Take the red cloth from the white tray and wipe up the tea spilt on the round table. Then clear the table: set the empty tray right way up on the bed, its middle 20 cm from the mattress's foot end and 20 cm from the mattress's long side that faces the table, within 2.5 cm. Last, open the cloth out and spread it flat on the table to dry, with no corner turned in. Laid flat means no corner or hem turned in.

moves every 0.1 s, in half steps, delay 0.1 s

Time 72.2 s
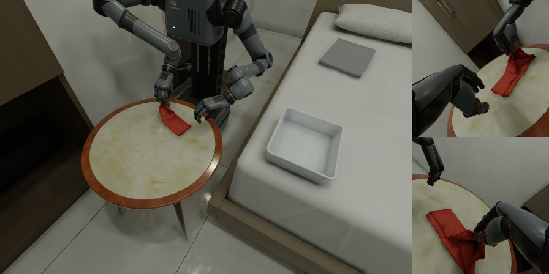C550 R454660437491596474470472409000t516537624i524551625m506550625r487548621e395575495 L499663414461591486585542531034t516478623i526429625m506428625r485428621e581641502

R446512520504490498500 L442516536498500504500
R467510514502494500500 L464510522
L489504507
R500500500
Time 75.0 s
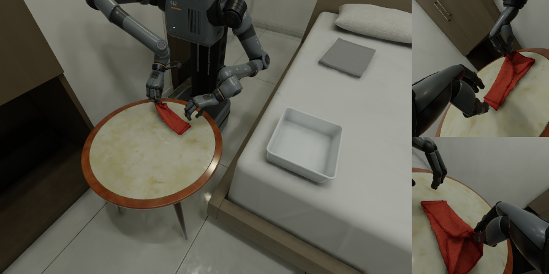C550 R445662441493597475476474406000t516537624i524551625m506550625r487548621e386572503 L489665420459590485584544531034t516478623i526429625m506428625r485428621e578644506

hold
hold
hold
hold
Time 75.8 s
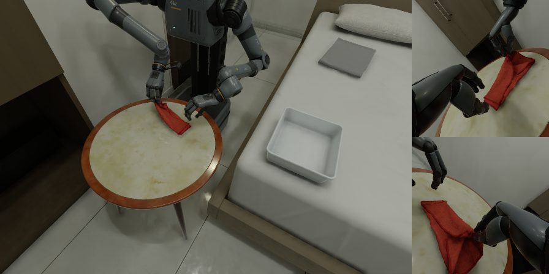C550 R445662441493597475476474406000t516537624i524551625m506550625r487548621e386572503 L489665420459590485584544531034t516478623i526429625m506428625r485428621e578644506

hold
hold
hold
hold
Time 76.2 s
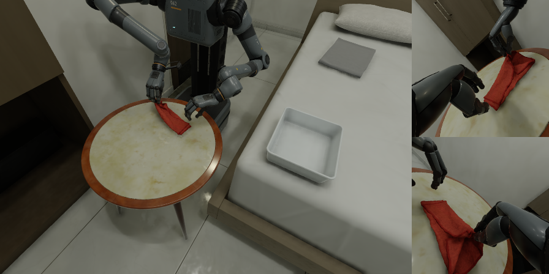C550 R445662441493597475476474406000t516537624i524551625m506550625r487548621e386572503 L489665420459590485584544531034t516478623i526429625m506428625r485428621e578644506

hold
hold
hold
hold
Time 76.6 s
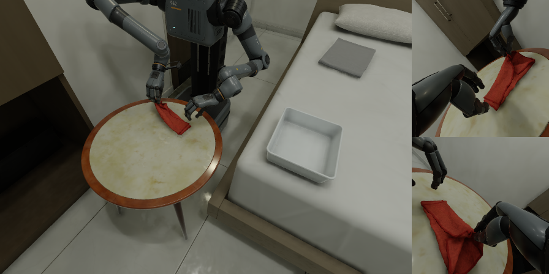C550 R445662441493597475476474406000t516537624i524551625m506550625r487548621e386572503 L489665420459590485584544531034t516478623i526429625m506428625r485428621e578644506

hold
hold
hold
R500496498
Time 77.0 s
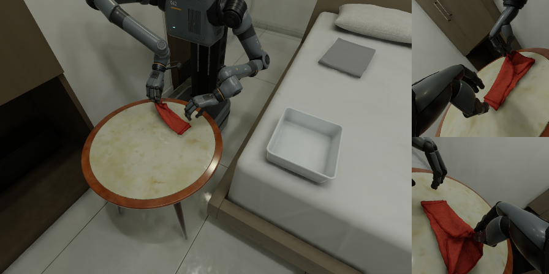C550 R445662441493597475476474406000t516537624i524551625m506550625r487548621e386572503 L489665420459590485584544531034t516478623i526429625m506428625r485428621e578644506

R502472486
R505448471
R504436465
R504434465
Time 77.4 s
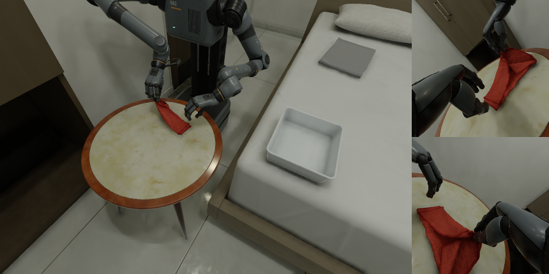C550 R446655437493597475476474407000t516537624i524551625m506550625r487548621e386568503 L489665420459590485584544531034t516478623i526429625m506428625r485428621e578644506

R504434465
R505440469
R504462481
hold
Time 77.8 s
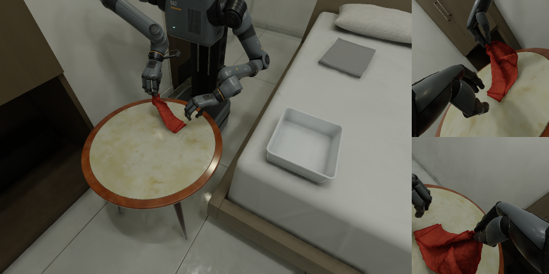C550 R447641430493597475476474407000t516537624i524551625m506550625r487548621e387561505 L489665420459590485584544531034t516478623i526429625m506428625r485428621e578644506

hold
hold
R500500500
hold
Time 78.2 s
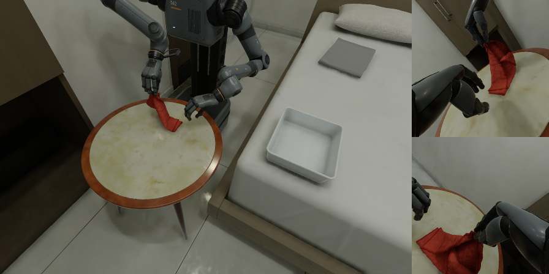C550 R447641430493597475476474407000t516537624i524551625m506550625r487548621e387560505 L489665420459590485584544531034t516478623i526429625m506428625r485428621e578644506

hold
hold
hold
hold
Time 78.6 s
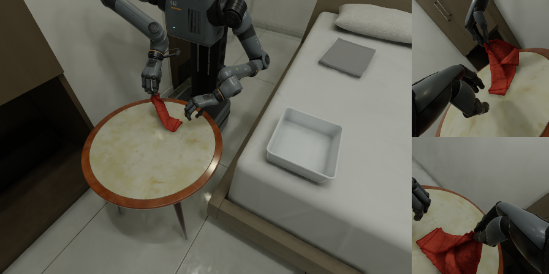C550 R447641429493597475476474407000t516537624i524551625m506550625r487548621e387560505 L489665420459590485584544531034t516478623i526429625m506428625r485428621e578644506

hold
hold
hold
hold
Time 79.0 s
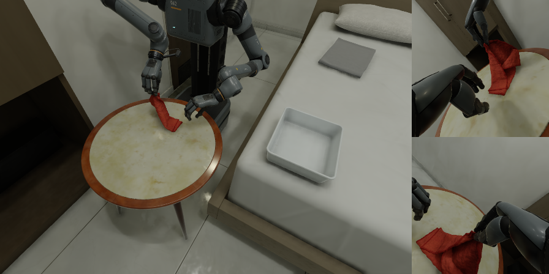C550 R447641429493597475476474407000t516537624i524551625m506550625r487548621e387560505 L489665420459590485584544531034t516478623i526429625m506428625r485428621e578644506

hold
hold
hold
hold
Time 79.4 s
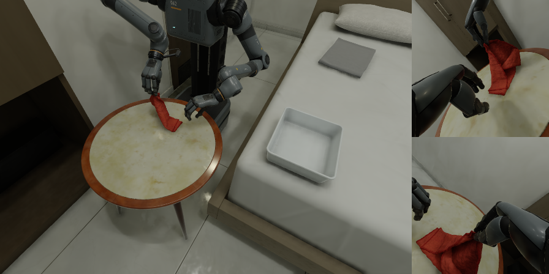C550 R447641429493597475476474407000t516537624i524551625m506550625r487548621e387560505 L489665420459590485584544531034t516478623i526429625m506428625r485428621e578644506

hold
hold
hold
hold
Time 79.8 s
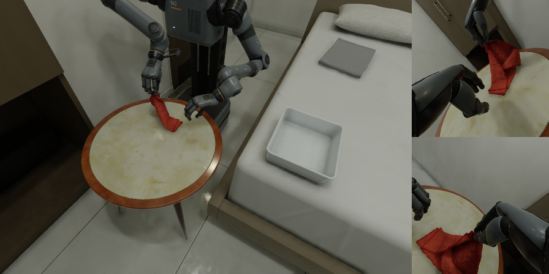C550 R447641429493597475476474407000t516537624i524551625m506550625r487548621e387560505 L489665420459590485584544531034t516478623i526429625m506428625r485428621e578644506

hold
hold
hold
hold
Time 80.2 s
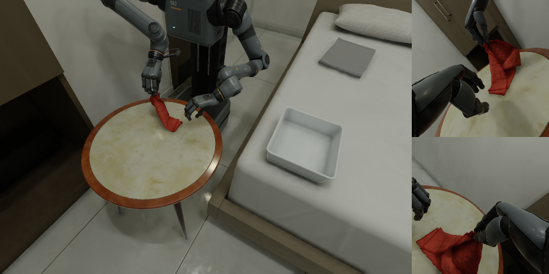C550 R447641429493597475476474407000t516537624i524551625m506550625r487548621e387560505 L489665420459590485584544531034t516478623i526429625m506428625r485428621e578644506

hold
hold
hold
hold
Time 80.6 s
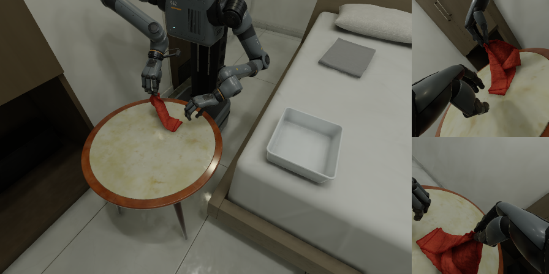C550 R447641429493597475476474407000t516537624i524551625m506550625r487548621e387560505 L489665420459590485584544531034t516478623i526429625m506428625r485428621e578644506

hold
hold
hold
hold
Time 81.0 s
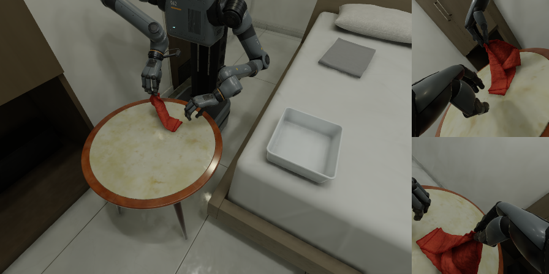C550 R447641429493597475476474407000t516537624i524551625m506550625r487548621e387560505 L489665420459590485584544531034t516478623i526429625m506428625r485428621e578644506

hold
hold
hold
hold
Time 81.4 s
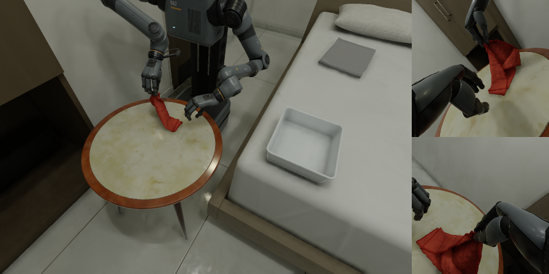C550 R447641429493597475476474407000t516537624i524551625m506550625r487548621e387560505 L489665420459590485584544531034t516478623i526429625m506428625r485428621e578644506

hold
hold
hold
hold
